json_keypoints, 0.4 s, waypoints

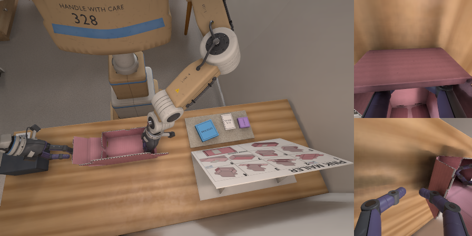R 431 -232 50, 11 60 -79, -9 80 60, 23, tips 0 -21 145, 0 19 145. L 436 52 17, 10 -31 -95, 100 4 9, 0, tips 0 4 144, 0 -6 144. Base. Camera 618 104 754, -37 13 -92, 16 98 7
{"right": {"points": [417.6, -304.8, 144.6, 432.6, -249.6, 36.9, 428.9, -215.0, 62.9], "thumb": [0.0, -21.2, 145.0], "index": [0.0, 18.9, 145.3]}, "left": {"points": [424.1, 88.6, 130.7, 445.9, 51.9, 18.1, 426.0, 51.1, 16.2], "thumb": [0.0, 3.5, 144.1], "index": [0.0, -5.7, 144.5]}, "base": [0.0, 0.0, 0.000]}

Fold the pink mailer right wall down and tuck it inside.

{"right": {"points": [414.3, -256.8, 159.5, 434.2, -203.4, 51.2, 429.5, -165.1, 79.9], "thumb": [0.0, -22.5, 146.2], "index": [0.0, 22.3, 146.9]}, "left": {"points": [422.5, 89.3, 118.2, 443.2, 53.6, 5.1, 423.3, 52.8, 3.5], "thumb": [0.0, -24.8, 124.6], "index": [0.0, 35.4, 113.8]}}
